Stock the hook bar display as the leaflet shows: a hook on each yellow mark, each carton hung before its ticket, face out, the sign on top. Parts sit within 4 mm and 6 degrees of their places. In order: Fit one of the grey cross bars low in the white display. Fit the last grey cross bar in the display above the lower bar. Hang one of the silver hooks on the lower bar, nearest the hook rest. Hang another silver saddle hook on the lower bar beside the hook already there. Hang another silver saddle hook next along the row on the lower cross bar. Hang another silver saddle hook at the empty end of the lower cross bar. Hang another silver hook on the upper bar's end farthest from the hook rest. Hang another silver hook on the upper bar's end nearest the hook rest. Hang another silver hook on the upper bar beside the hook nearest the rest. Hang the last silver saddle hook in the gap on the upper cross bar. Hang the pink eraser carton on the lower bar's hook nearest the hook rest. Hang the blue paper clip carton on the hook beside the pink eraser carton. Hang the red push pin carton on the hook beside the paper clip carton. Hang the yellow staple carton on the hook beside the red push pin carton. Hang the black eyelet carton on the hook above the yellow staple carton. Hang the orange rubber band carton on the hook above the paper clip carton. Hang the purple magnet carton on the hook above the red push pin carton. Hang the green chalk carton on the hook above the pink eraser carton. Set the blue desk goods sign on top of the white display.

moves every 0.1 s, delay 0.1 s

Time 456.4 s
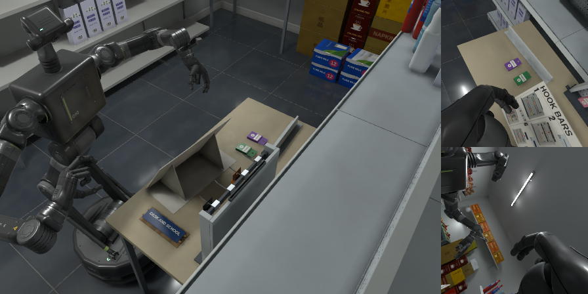C544 R409689423565535567482421559063t515508624i524586625m507586625r490540566l478539559e318713403 L478720570496569428432445451063t515493624i524414626m506415625r490460566l479461560e419705650

B514565498
B514567498
B514568497
B515569497
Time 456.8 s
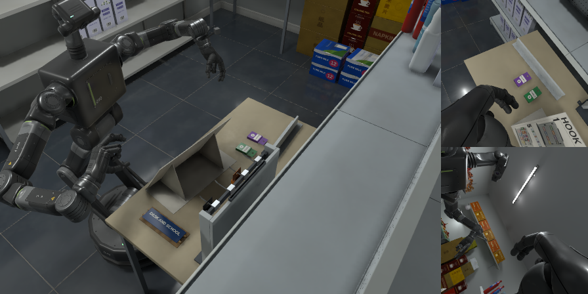C544 R425689446566535567483421559063t515508624i524586625m507586625r490540566l478539559e334713426 L495720592496569428432445452063t515493624i524414626m506415625r490460566l479461560e437705672

B515569497
B515570497
B515569497
B515570497
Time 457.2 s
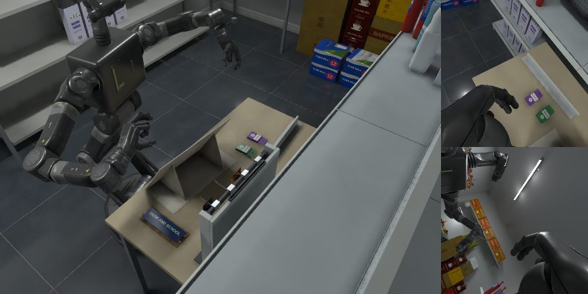C544 R443689471566535566483421559063t515508624i524586625m507586625r490540566l478539559e351713451 L514720616495569428432445452063t515493624i524414626m506415625r490460566l479461560e457705696

B515569497
B515570497
B515569498
B515567497
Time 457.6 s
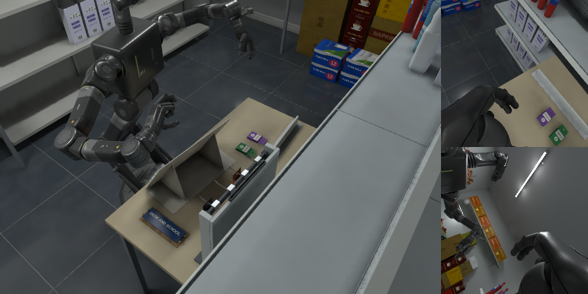C544 R461689495567535565484421559063t515508624i524586625m507586625r490540566l478539559e368713476 L533720640494569428431445453063t515493624i524414626m506415625r490460566l479461560e477705720

B515566497
B514564497
B513563498
B513561498
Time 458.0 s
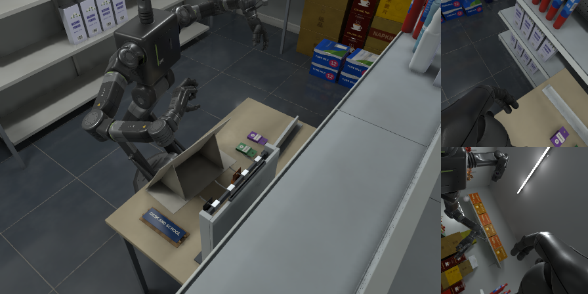C544 R478689518568535565484421559063t515508624i524586625m507586625r490540566l478539559e386713500 L552720662494569428431445454063t515493624i524414626m506415625r490460566l479461560e496705743

B513559498
B512557497
B512555497
B511552498
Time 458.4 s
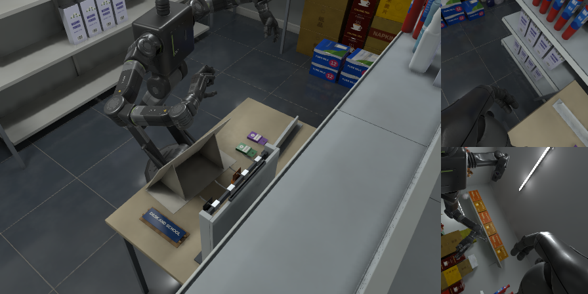C544 R493689538568535564485421559063t515508624i524586625m507586625r490540566l478539559e401713521 L568720681493569428430445454063t515493624i524414626m506415625r490460566l479461560e513705763

B511548498
B510545498
B509542498
B508539499
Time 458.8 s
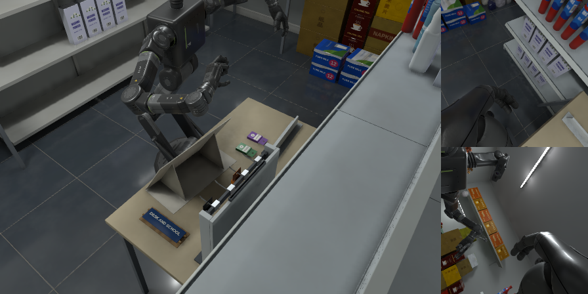C544 R506689554568535564485421559063t515508624i524586625m507586625r490540566l478539559e414713538 L582720697493569428430445455063t515493624i524414626m506415625r490460566l479461560e527705780

B507535499
B507532499
B506528499
B505524499
